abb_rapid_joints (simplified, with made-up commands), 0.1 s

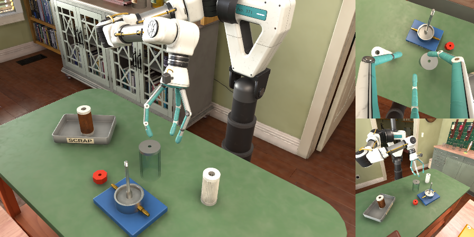R joints 73 30 -68 117 -119 94 -5, 483 25 175, 38 18 -91, -7 -97 -22, 83, tips 0 -48 199, 42 24 200, -42 24 199. Torso joints 505. Camera 1010 551 744, -61 -56 -56, -69 73 2
MoveAbsJ [72.8,30.1,-68.0,117.2,-118.8,94.5,-4.9], v10, fine, tool0;
g_MoveTo 83.2;
Set_thumb [0.0,-47.8,199.1];
Set_index [41.8,23.8,199.8];
Set_middle [-41.6,24.1,199.4];
Set_torso [504.7];

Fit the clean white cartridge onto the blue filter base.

MoveAbsJ [73.1,22.7,-69.9,113.9,-120.6,92.3,-7.6], v300, fine, tool0;
g_MoveTo 83.4;
Set_thumb [0.0,-48.0,199.1];
Set_index [42.2,23.7,199.8];
Set_middle [-41.8,23.8,199.5];
